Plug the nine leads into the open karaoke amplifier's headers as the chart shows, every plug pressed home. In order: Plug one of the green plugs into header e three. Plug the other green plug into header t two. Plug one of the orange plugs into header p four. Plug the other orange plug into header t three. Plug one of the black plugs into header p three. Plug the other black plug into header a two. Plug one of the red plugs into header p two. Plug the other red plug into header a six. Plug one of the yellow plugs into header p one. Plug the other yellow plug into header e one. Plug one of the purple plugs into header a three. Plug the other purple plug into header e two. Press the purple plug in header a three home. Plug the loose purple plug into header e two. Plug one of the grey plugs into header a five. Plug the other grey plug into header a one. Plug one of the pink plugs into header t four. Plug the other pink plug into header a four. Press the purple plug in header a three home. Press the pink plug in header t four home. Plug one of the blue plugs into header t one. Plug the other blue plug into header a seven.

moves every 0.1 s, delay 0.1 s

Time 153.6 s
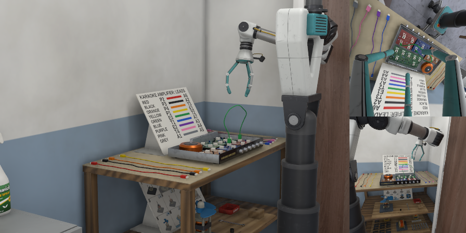C509 R582569853488597479443476421092t500448700i545526700m454526700e659519810

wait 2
R498492492500503499500t500505500i495497500m505497500e501494501
R494487484500506499500t500511500i490494500m510495500e505489501
R488486470500511497500t500512500i490494500m510494500e508489500
R483489456499515496500t500512500i490494500m510494500
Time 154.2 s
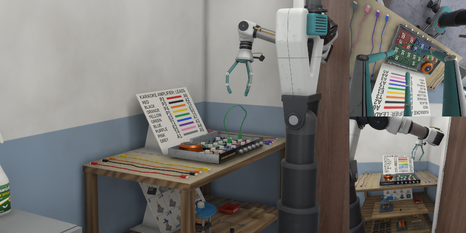C509 R581568852488597479441476423081t500454700i540523700m459523700e660518810

R477494443498518495500t500512500i490494500m510494500
R474497437498520495500t500512500i490494500m511494500
R472498434498521495500t500513500i489494500m511494500
R472499432498522495500t500512500i489494500m511494500
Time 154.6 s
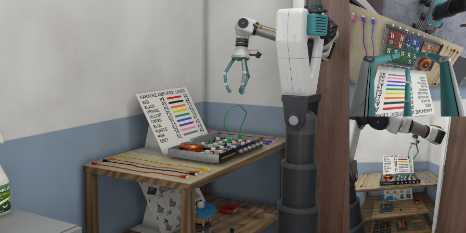C509 R574566837490597480427479435049t500470700i527516700m473516700e661516809

R472500432498522495500t500503499i496498499m504498499
R472503432498522495500t500507498i491495497m509495497
R472507433498522495500t500502500i497498500m503498500
R473511434499522494500t500504500i496498500m504498500
